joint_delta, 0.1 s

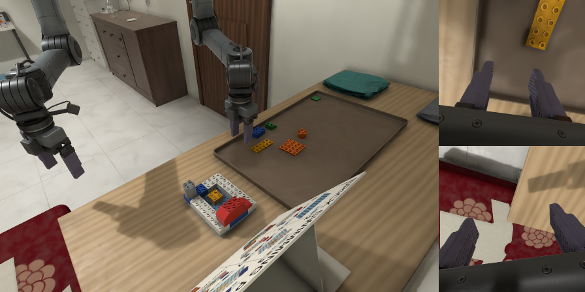R joints 9 -2 -6 87 -8 -97 45, 483 -180 139, 0 0 -100, 50 87 -1, 94. L joints -12 -3 18 100 -28 -87 -43, 343 314 73, 0 0 -100, 80 60 0, 48. Torso joints 582. Base. Camera 1018 210 560, -79 3 -61, 10 99 -7

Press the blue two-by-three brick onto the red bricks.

R500501499500500500500500 L462476589518465528450500
